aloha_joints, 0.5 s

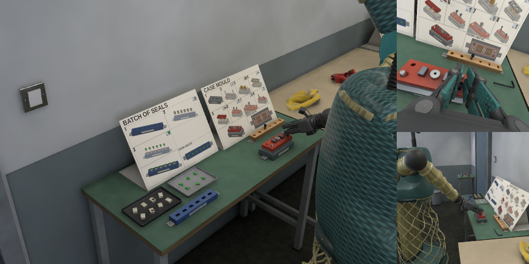R joints 109 49 34 129 -7 48 116, 691 -186 99, 79 29 -54, 35 -94 0, 11. Torso joints 707. Base. Camera -655 904 1058, 78 -37 -50, -43 -90 0
[1.902, 0.864, 0.586, 2.254, -0.126, 0.835, 2.024, 0.10, 0.707, 0.000, 0.000, 0.000]

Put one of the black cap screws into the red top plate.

[1.886, 0.855, 0.581, 2.244, -0.148, 0.841, 2.043, 0.00, 0.706, 0.000, 0.000, 0.000]
